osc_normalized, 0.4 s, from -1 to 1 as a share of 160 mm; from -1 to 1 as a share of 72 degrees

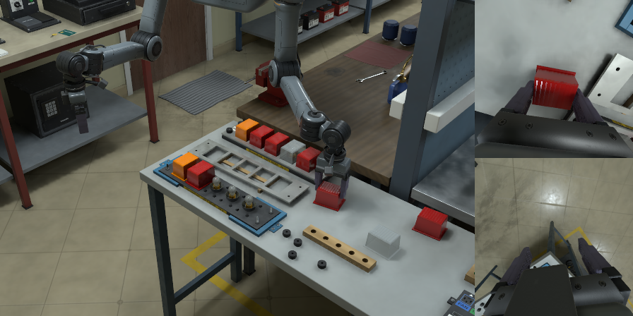R 540 -246 208, 0 0 -100, -63 -78 0, 94. L 257 528 50, 0 -1 -100, 4 -100 1, 74. Base. Camera 1625 1054 1154, -70 -45 -56, -53 85 -1

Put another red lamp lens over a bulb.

[0.000, 0.000, 0.000, 0.000, 0.000, 0.000, -1.00, 0.141, -0.149, 0.228, 0.000, 0.000, -0.126, -0.52, 0.000, 0.000, 0.000]
